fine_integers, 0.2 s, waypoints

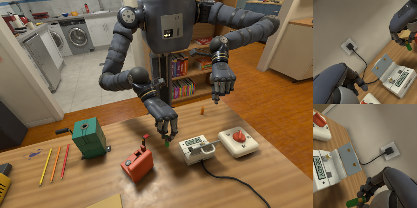R 637 -231 123, 39 -15 -91, 80 55 25, 5, tips 15 36 124, 24 56 126, 7 56 125, -10 42 57, -22 42 51. L 566 -4 167, 31 -14 -94, -85 39 -34, 14, tips 15 -26 125, 15 -67 126, 7 -43 74, -10 -40 66, -21 -39 59. Camera 922 -329 513, -75 19 -63, 30 95 -7
63676,-23138,12336,13191,23740,860,539,1470,3591,12422,2395,5647,12596,650,5613,12545,-960,4181,5669,-2178,4160,5082,56603,-402,16693,-15744,24588,-4349,1408,1485,-2633,12471,1544,-6741,12586,663,-4341,7371,-997,-4031,6629,-2123,-3909,5948

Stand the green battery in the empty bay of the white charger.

64829,-18789,11817,12028,24321,1186,0,1677,5037,11905,2179,4747,12269,613,5002,12287,-1060,4274,5573,-2141,4129,5113,56593,-425,16687,-15743,24594,-4356,1393,1472,-2645,12469,1554,-6774,12581,656,-4303,7333,-1002,-4041,6599,-2141,-3951,5907
